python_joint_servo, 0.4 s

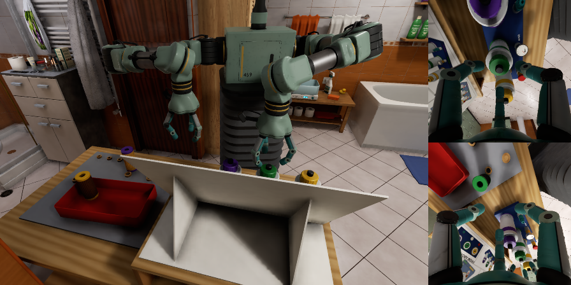R joints 96 59 -87 121 -123 116 98, 416 -284 249, 0 0 -100, -26 96 0, 61, tips 0 -38 146, 34 20 147, -34 19 147. L joints 104 4 -107 76 -100 94 -136, 532 -32 233, 0 0 -100, -100 -8 0, 62, tips 0 39 147, 34 -20 147, -34 -19 146. Torso joints 433. Base. Camera 1042 -192 626, -83 0 -55, 1 100 -2
right.servo_j([1.671, 1.026, -1.526, 2.105, -2.141, 2.027, 1.711])
right.gripper.move(0.061)
right.move_thumb(0.000, -0.038, 0.146)
right.move_index(0.034, 0.020, 0.147)
right.move_middle(-0.034, 0.019, 0.147)
left.servo_j([1.818, 0.066, -1.872, 1.322, -1.748, 1.636, -2.366])
left.gripper.move(0.062)
left.move_thumb(0.000, 0.039, 0.147)
left.move_index(0.034, -0.020, 0.147)
left.move_middle(-0.034, -0.019, 0.146)
torso.move(0.433)
base.move(0.000, 0.000, 0.000)

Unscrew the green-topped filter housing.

right.gripper.move(0.062)
right.move_index(0.033, 0.019, 0.147)
left.servo_j([1.745, 0.064, -1.894, 1.332, -1.789, 1.564, -2.323])
left.gripper.move(0.045)
left.move_thumb(0.000, 0.027, 0.147)
left.move_index(0.023, -0.014, 0.147)
left.move_middle(-0.024, -0.014, 0.147)
